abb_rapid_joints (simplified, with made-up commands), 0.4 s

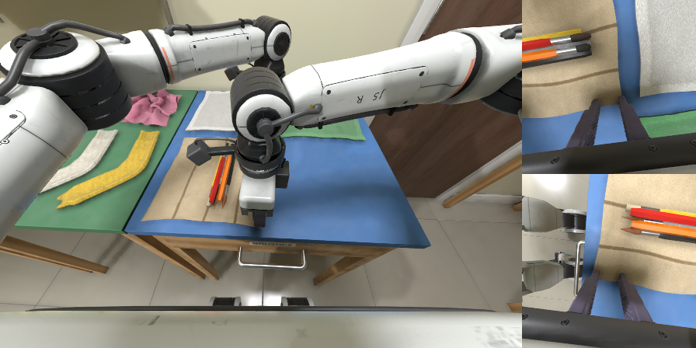R joints 103 14 -96 113 -79 83 12, 325 1 814, 0 0 -100, 100 -7 0, 37. L joints 98 -1 -98 54 102 -88 139, 549 -18 815, 0 0 -100, 100 -8 0, 36. Torso joints 216. Base. Head 0 52. Camera 145 0 1178, 62 0 -78, 0 -100 0
T_ROB_R: MoveAbsJ [103.0,13.8,-95.8,113.5,-79.5,82.8,12.3], v10, fine, tool0;
T_ROB_R: g_MoveTo 37.1;
T_ROB_L: MoveAbsJ [98.1,-1.3,-98.4,53.6,101.7,-87.9,139.5], v10, fine, tool0;
T_ROB_L: g_MoveTo 36.0;
Set_torso [215.7];
Set_base [0.0,0.0,0.0];
Set_head [0.1,51.6];

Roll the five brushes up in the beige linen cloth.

T_ROB_R: MoveAbsJ [102.7,13.8,-96.0,113.5,-79.8,82.6,12.3], v10, fine, tool0;
T_ROB_R: g_MoveTo 31.6;
T_ROB_L: MoveAbsJ [97.7,-1.3,-98.5,53.5,101.4,-87.6,139.4], v10, fine, tool0;
Set_head [0.2,51.6];
